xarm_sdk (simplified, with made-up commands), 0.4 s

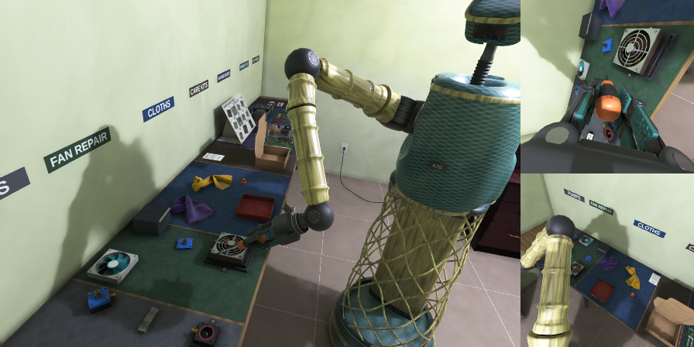R 793 -327 204, 37 -70 -61, -36 50 -79, 31. Base. Camera 1353 160 858, -66 -58 -48, -68 73 6
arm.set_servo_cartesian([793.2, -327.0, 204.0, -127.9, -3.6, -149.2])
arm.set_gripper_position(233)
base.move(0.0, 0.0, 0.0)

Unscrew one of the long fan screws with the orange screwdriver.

arm.set_servo_cartesian([781.7, -361.0, 224.4, -139.0, 16.1, -169.4])
arm.set_gripper_position(0)
